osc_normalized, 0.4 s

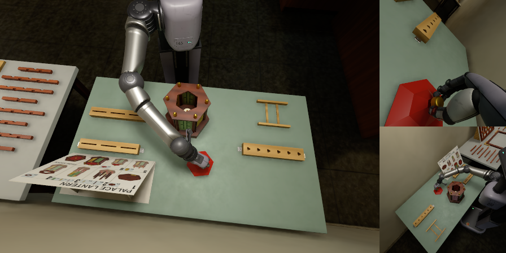R 624 3 64, 0 0 -100, 56 83 0, 14, tips 12 24 105, 21 50 106, 5 52 105, -9 34 52. Base. Camera 747 -78 865, -35 6 -93, 15 99 1

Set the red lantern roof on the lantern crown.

[0.000, 0.002, 0.346, 0.001, 0.004, 0.056, 1.00, 0.004, 0.004, -0.006, -0.004, -0.009, -0.006, 0.000, 0.000, 0.000, 0.000, 0.000, -0.017, 0.000, 0.000, 0.000]
